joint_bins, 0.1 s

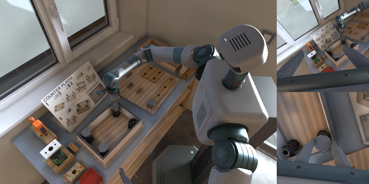R joints 51 42 -63 105 -118 95 29, 567 -247 130, 1 0 -100, 43 -90 0, 54. L joints 26 58 17 122 -69 81 -31, 506 322 546, 44 -80 -41, -90 -38 -21, 128. Torso joints 836. Base. Camera 383 482 1205, 2 -62 -78, -100 -4 0

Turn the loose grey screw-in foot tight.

124 126 134 128 124 132 169 98 128 128 128 128 128 128 128 255 128 128 128 128
